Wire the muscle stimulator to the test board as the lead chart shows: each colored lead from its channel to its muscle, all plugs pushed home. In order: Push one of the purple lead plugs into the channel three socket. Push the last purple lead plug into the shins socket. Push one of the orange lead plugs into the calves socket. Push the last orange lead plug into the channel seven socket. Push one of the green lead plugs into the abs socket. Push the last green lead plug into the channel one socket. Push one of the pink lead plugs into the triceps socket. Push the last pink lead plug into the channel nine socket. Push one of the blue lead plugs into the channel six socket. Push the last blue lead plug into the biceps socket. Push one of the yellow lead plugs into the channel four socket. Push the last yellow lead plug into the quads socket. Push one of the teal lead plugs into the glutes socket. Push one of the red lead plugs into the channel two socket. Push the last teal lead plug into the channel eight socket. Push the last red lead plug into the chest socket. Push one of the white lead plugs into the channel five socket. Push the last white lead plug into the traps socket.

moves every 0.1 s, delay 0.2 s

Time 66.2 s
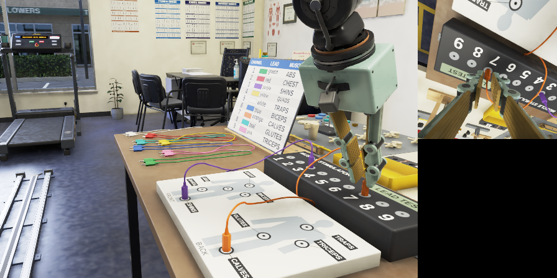C514 R573553406535589529436500577019e446423421

hold
R500499500500500500491
R500501500
hold
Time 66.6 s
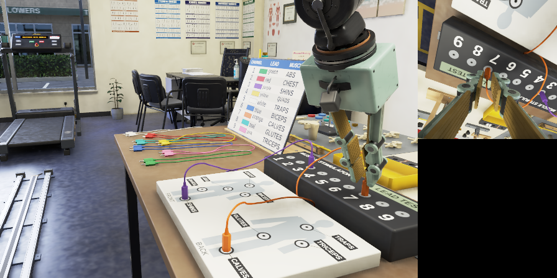C514 R573553406535589529436500576019e447423421

hold
R500502500
R500505500
R500508500
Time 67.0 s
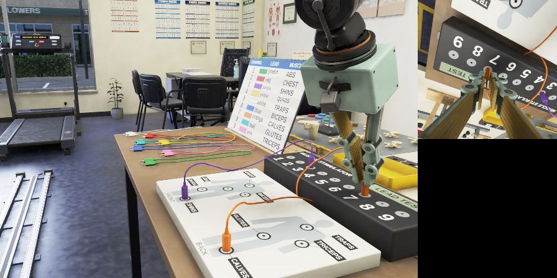C514 R573553406535589529436500576009e447423421

R500508500
R499509500
R499510500
R499511500
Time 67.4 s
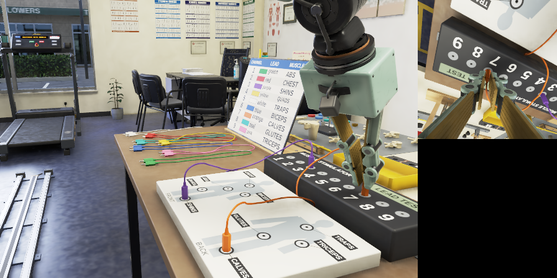C514 R573555406535589529436500576009e447424420

hold
R499510500
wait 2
R500505500
R500501500500500501511
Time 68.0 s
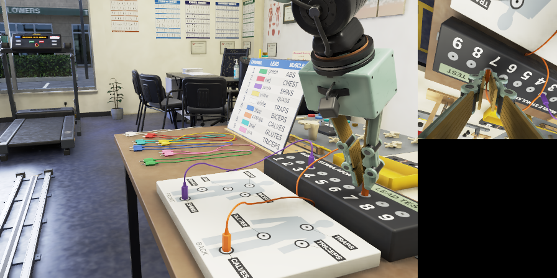C514 R573555406536589530436500576010e447424420

hold
R500500500
R500500500499500501500
R500500500
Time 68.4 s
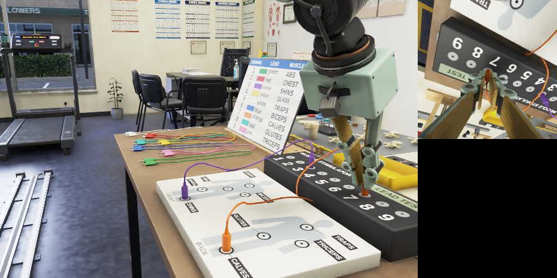C514 R573555406535589530436500576019e447424420

hold
R500499500
R498493498
R494485495
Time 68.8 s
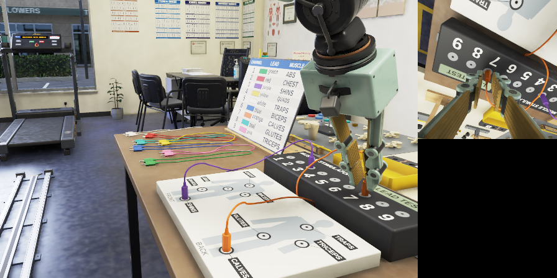C514 R573555406534589529436500576021e447424421

R489472491
R483464490
R474462496500500501500
R464468507499500503500
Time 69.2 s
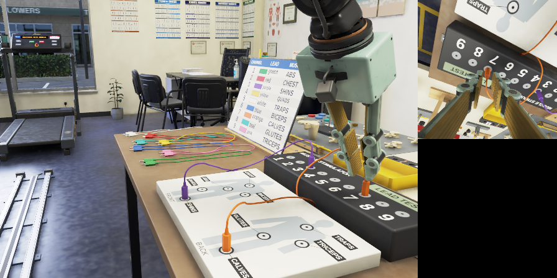C514 R569545403535589529436501577021e443415420

R459481521497501507500
R457491530495501511500
R459500536493502515500
R460504537491502518500
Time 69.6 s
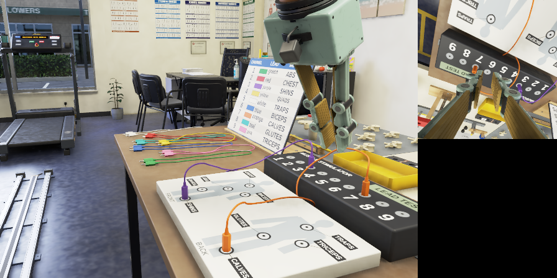C514 R553536410531592525437500578021e434395426

R461507539490502519500
R462509539490502519500
R462509539490502519500
R463509538490502519500
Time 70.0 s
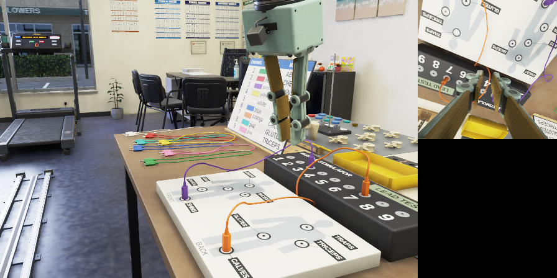C514 R537538425512598513441496581021e434387441

R462510539490503519500
R462510538490503519500
R462510538490503519500
R462511538490502519500
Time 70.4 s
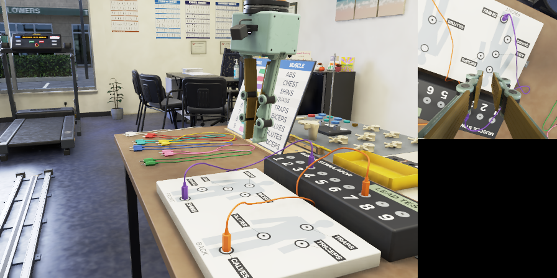C514 R521541440489599500446494584021e437386456

R461511539491503519500
R462511539491503518500
R462512538490503518500
R462512538490503519500
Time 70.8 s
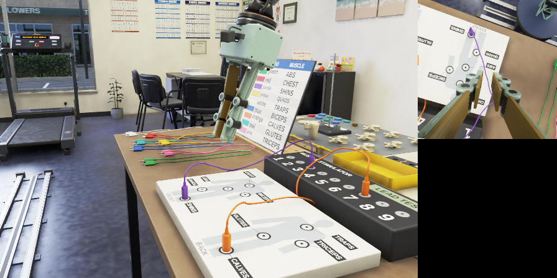C514 R506545456467594489451493587021e442391470

R462512538491503519500
R461513538491503519503
R461512538491503518500
R461513538491503518500
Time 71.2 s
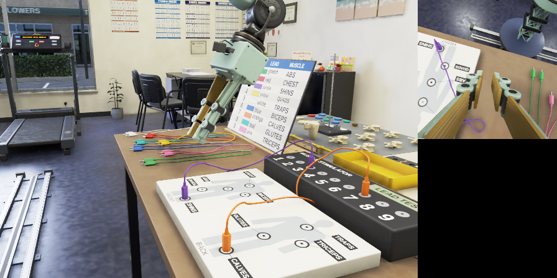C514 R492549469449583480455494589021e447399481

R461514537491504518500
R462516536491504518500
R464517534491504518500
R468518531491504517500
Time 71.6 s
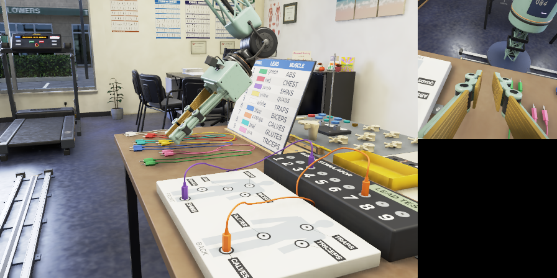C514 R474555486429564472461497592024e453415499

R474519525492503515500
R480520518494503513500
R487517511497502508500
R492513506499502504500
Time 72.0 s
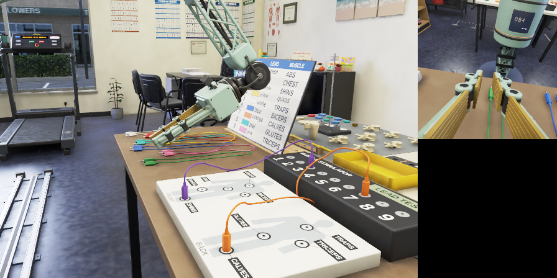C514 R463562496417546468464500593024e458433509

R496506503
hold
R500500500
hold
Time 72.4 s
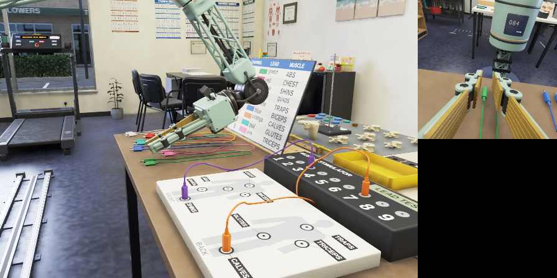C514 R461565498415542469465500594024e459438510

R500501500500500500497
R499506500
R499513499
R499519499
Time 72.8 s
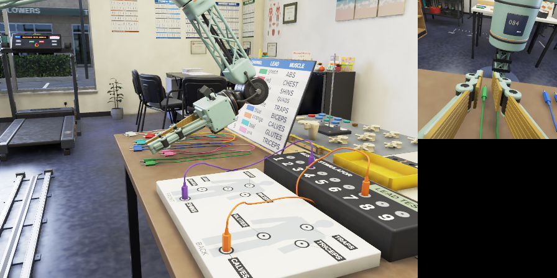C514 R461566498415542469465500594021e460439510

R499521499
R499518500
R500512500
R500506500
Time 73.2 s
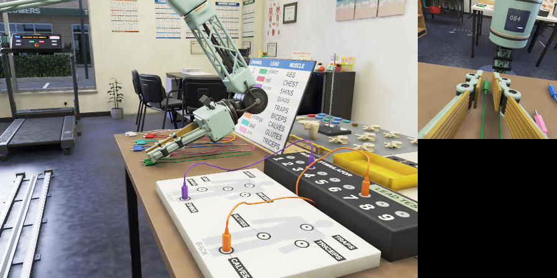C514 R460574498415542469465500594021e461446510

hold
hold
R500501500500500499490
R500501500500500500490
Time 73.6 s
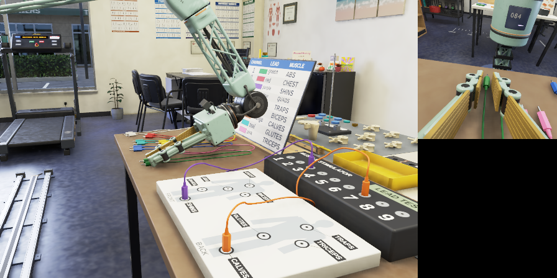C514 R461575498415542469465500594021e461447510

R500501500500500500490
R500500500500500500484
hold
hold
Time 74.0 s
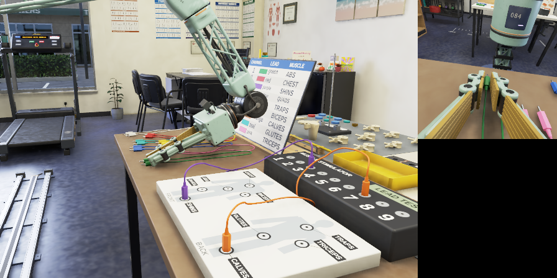C514 R461575498415542469465500594013e461447510

hold
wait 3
R502493498
R503485497
R506475495501500499500
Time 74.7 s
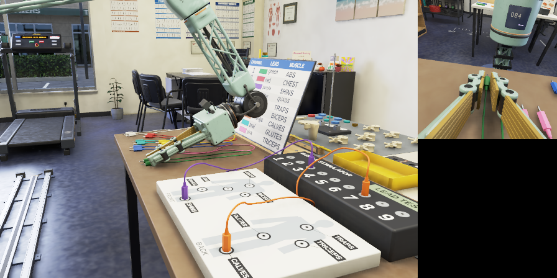C514 R461575498415542469465500594012e461446510

R508468492502500498500
R510464489504499494500
R511464487507497490500
R513465484509495487500
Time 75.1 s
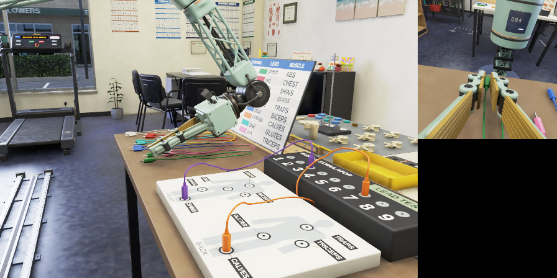C514 R463564495416545469465499594012e459433506

R515468481510495485500
R517473478510495484500
R519477477511495484500
R520481475511495484500
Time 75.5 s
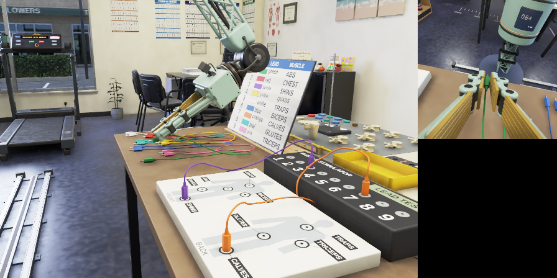C514 R469551488428563472459494591012e450407499

R521484474511495484500
R521488473511495483500
R520491473510495483500
R520493471510495483500
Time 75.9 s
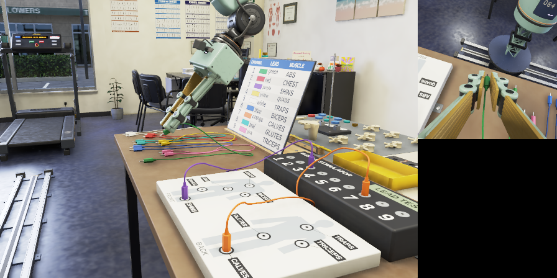C514 R477544478445581479451489586012e440388487

R520494471511495483500
R520495471511495483500
R520496471511496483500
R520498471511496483500
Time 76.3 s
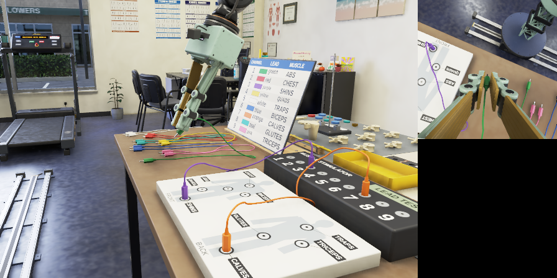C514 R485541466466593489442488581012e431376475

R519499471511495483500
R519499471511495483500
R519500470511496483500
R519504470512496484500
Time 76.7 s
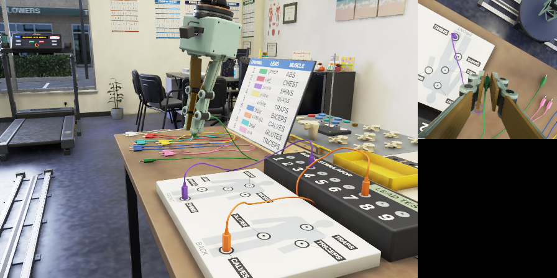C514 R492541455485599501436490576012e426370464

R520507470512496484500
R518509472511496484500
R516512475510496485500
R514517478509496486500
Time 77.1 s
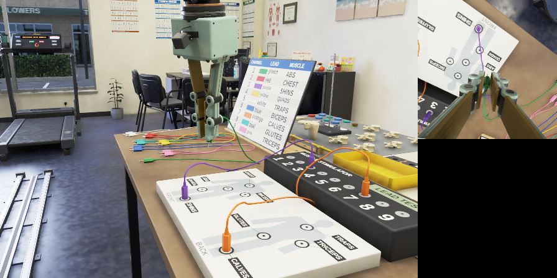C514 R501542442508598518428493569012e421369445

R513525480509497487500
R510529485507498489500
R505530492505499493500
R502525498
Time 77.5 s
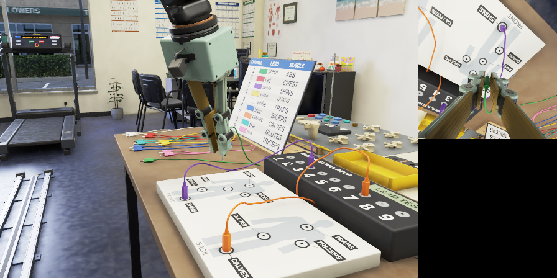C514 R507550433523593530423498564012e423377431

R500519501
R500510501
R500504501
hold
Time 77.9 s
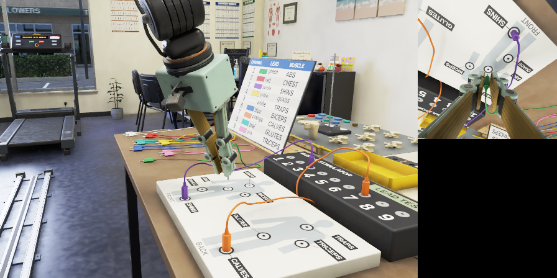C514 R507559431527591533423499564012e427383428

hold
R500504501
R500506501
R500508501
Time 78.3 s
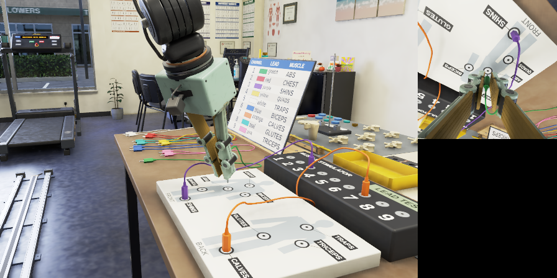C514 R508560431527591533423500564012e427383428

R500506501
R500506500
R500506500
R500505500
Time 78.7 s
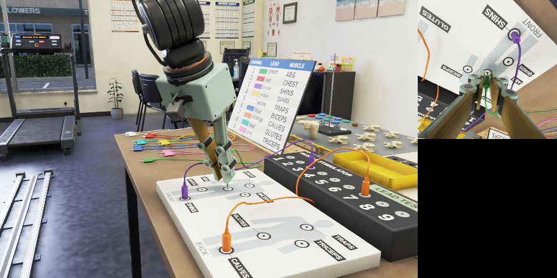C514 R508562432527591533423500564012e428385427

R500505500
hold
hold
hold
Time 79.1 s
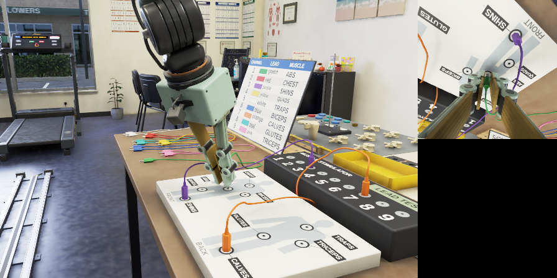C514 R508564432527591533423500564012e429386427

R500504500
R500507500
R499509500
R499508500
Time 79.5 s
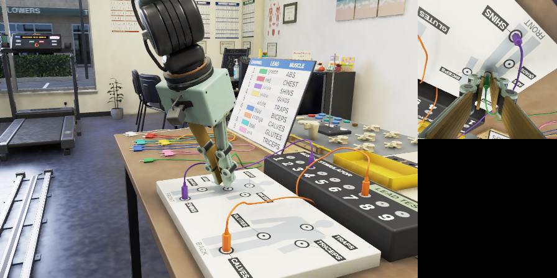C514 R508565432527591533423500564012e429387427

R499509500
R499509500499500501500
hold
R499505500
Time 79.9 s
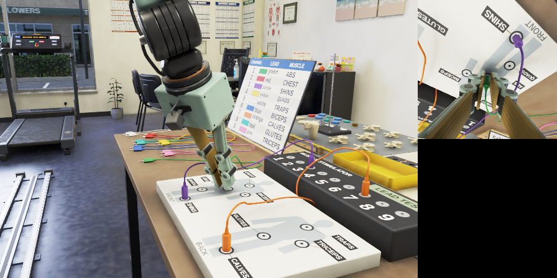C514 R508567432528590533423500564012e430388426

hold
hold
R500503500
R500501500499500501510
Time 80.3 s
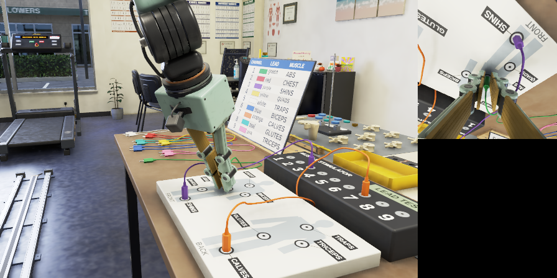C514 R508567432528590533423500564012e430388426

R500501500499500501508
hold
R500500500
R500498500
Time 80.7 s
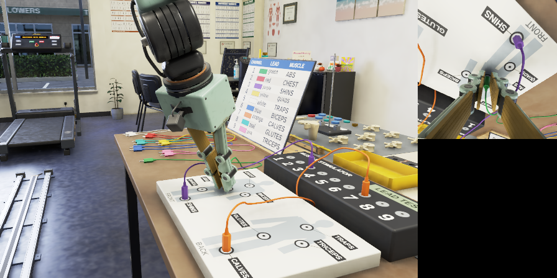C514 R508567431527590533423500564020e430388426

R498493498
R495486495
R492473490
R489463487
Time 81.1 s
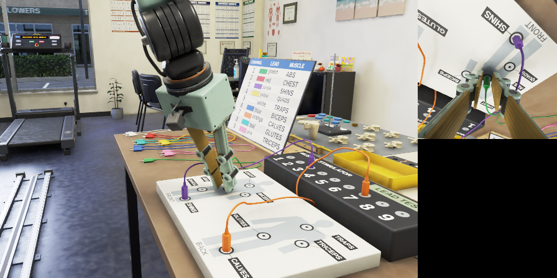C514 R507565431527591533423500564021e428386426

R486460489
R483463495
R481473506499500503500
R479482517498501505500
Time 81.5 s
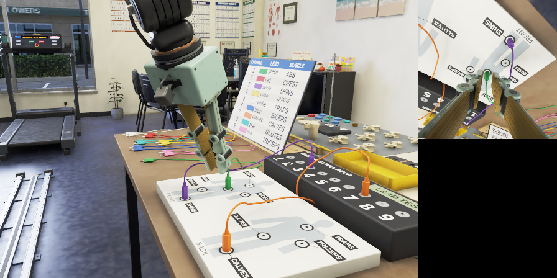C514 R503552427528590532423501564021e421377426

R479491526495502509500
R481496529493503512500
R485499529491503514500
R486502528491503515500
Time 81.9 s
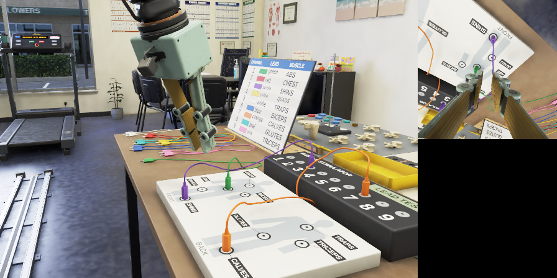C514 R494544434522594527425498566021e414365436

R487503528490504515500
R487504529490504515500
R487505530489504516500
R486506531489504517500
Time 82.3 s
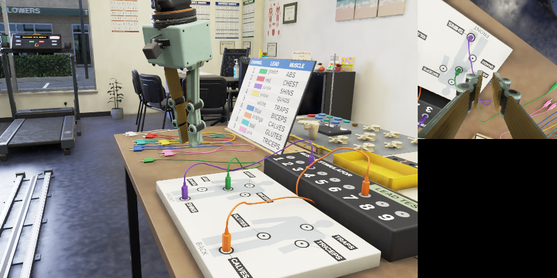C514 R488544445505599515430493571021e418364451

R486507532488505517500
R485508532488505517500
R486508531488505517500
R486508531488504517500
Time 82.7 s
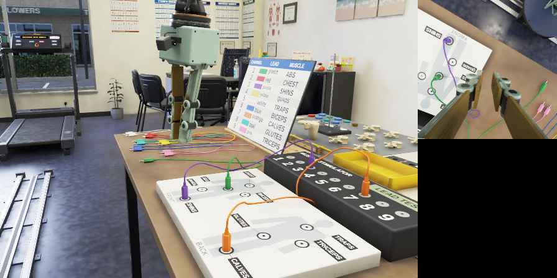C514 R482546457484599500437490577021e425370467

R486508532489504517500
R485509533489505517500
R485509532489505517500
R485509532489505517500
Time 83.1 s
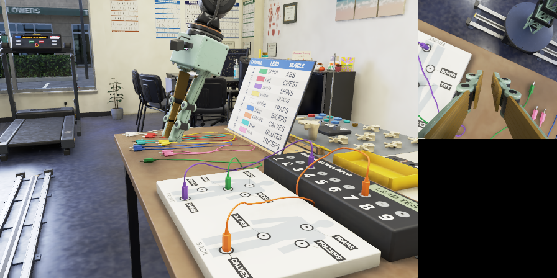C514 R476549470463592487445489583021e435381482

R484510531489505517503
R484511531489505517500
R484512531489505517500
R484512531489505517500
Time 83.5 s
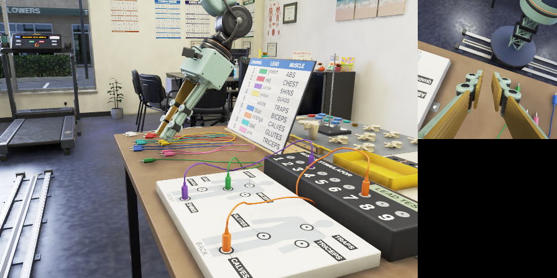C514 R470552483442578477453491588021e445397495

R484513530489505517500
R484516530489505517500
R485517528490505516500
R486519524492505514500
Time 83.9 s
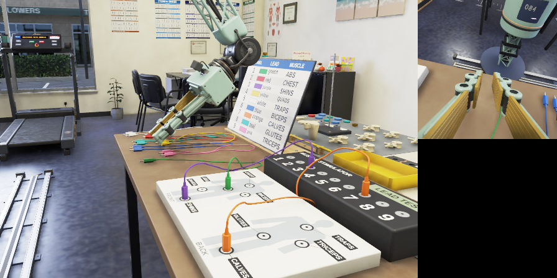C514 R465556494427562471460496591024e451412505

R489518518494504511500
R492515512
R495511508
hold
